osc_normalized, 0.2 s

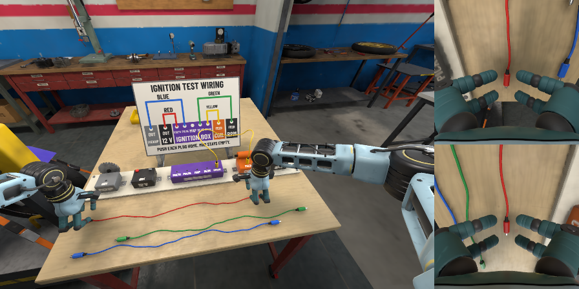R 475 -208 30, 0 0 -100, 100 0 0, 25, tips 19 -20 109, 19 20 109, -19 20 109, -19 -20 109. L 474 388 32, 0 0 -100, -100 0 0, 24, tips 19 20 109, 19 -20 109, -19 -20 109, -19 20 109. Base. Camera 138 -12 594, 75 -11 -65, -15 -99 0

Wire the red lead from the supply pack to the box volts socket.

[0.000, 0.000, 0.000, 0.000, 0.000, 0.000, 0.56, 0.000, 0.000, 0.000, 0.000, 0.000, 0.000, 0.000, 0.000, 0.000, 0.000, 0.000, 0.000, 0.001, -0.003, -0.012, 0.000, 0.000, 0.000, 0.56, 0.000, 0.000, 0.000, 0.000, 0.000, 0.000, 0.000, 0.000, 0.000, 0.000, 0.000, 0.000, 0.000, 0.000, 0.000]
